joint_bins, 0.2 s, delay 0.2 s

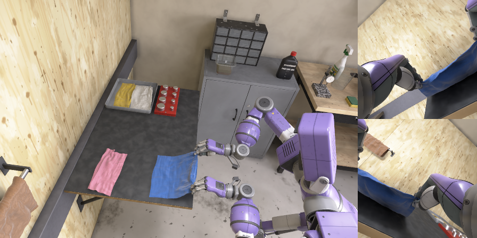R joints -32 121 51 134 -9 -73 112, 587 -186 998, 79 0 -61, 61 0 79, 0, tips 15 38 125, 23 49 125, 4 48 126, -12 47 122. L joints 110 29 -86 124 -12 -94 85, 588 12 997, 79 0 -61, -61 1 -79, 0, tips 15 -38 125, 22 -50 125, 4 -50 126, -12 -47 122. Torso joints 316. Base. Camera 683 625 1980, 1 -73 -69, -99 -10 9

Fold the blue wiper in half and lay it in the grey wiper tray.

128 128 128 128 128 128 128 1 128 128 128 128 128 128 128 128 128 128 128 128 128 128 128 128 128 128 128 0 128 128 128 128 128 128 128 128 128 128 128 128 128 128 128 128
